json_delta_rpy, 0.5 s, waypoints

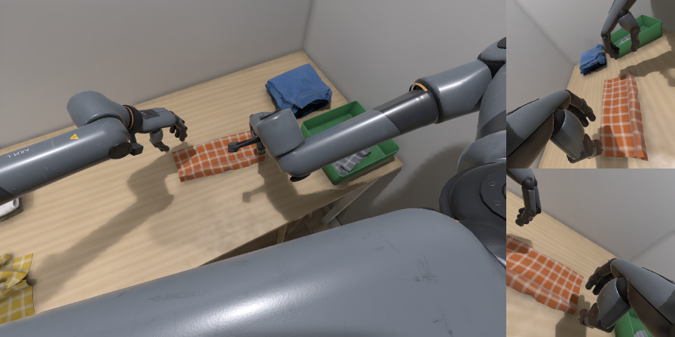R 454 -127 121, 1 0 -100, 99 -12 1, 36, tips 16 20 123, 26 73 125, 6 73 124, -15 73 121. L 523 104 121, 0 0 -100, -59 81 1, 34, tips 17 -21 123, 26 -72 124, 6 -72 124, -15 -72 121. Base. Camera 111 -17 662, 44 -12 -89, -26 -96 0

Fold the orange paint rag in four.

{"right": {"position": {"x": -1.8, "y": 0.4, "z": 0.9}, "rotation": {"roll": -0.5, "pitch": 0.1, "yaw": -1.5}, "thumb": {"thumb_x": -0.1, "thumb_y": -0.2, "thumb_z": 0.0}, "index": {"index_x": -0.5, "index_y": -0.8, "index_z": -0.1}, "middle": {"middle_x": 0.0, "middle_y": 0.6, "middle_z": 0.7}, "ring": {"ring_x": -0.1, "ring_y": -0.1, "ring_z": -0.1}}, "left": {"position": {"x": 3.6, "y": -1.0, "z": 1.0}, "rotation": {"roll": -0.3, "pitch": 0.1, "yaw": -1.6}, "grip": 0.37, "thumb": {"thumb_x": 0.0, "thumb_y": 0.8, "thumb_z": 0.4}, "index": {"index_x": -0.4, "index_y": -0.1, "index_z": 0.0}, "middle": {"middle_x": 0.0, "middle_y": 0.1, "middle_z": -0.2}, "ring": {"ring_x": -0.2, "ring_y": 0.4, "ring_z": -0.1}}}
